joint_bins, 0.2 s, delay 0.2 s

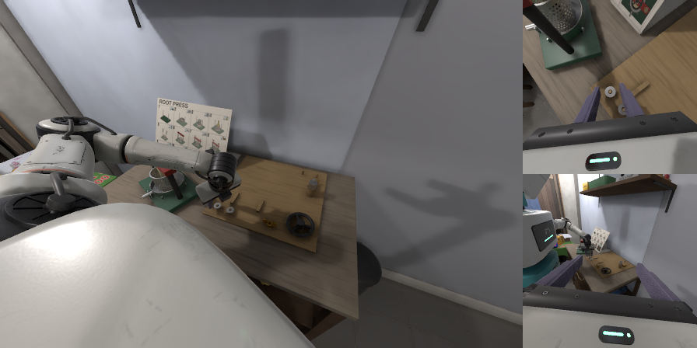R joints 20 51 30 104 -50 97 -35, 376 -294 410, 22 96 -19, 97 -23 -6, 128. L joints 48 83 -71 128 -128 92 131, 323 464 51, 6 44 -90, 99 -14 0, 46. Torso joints 375. Base. Head 43 41. Camera 132 57 551, 55 51 -66, 68 -73 0

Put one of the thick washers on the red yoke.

128 128 128 128 128 128 128 255 128 128 128 127 128 127 128 91 128 128 128 128 128 128
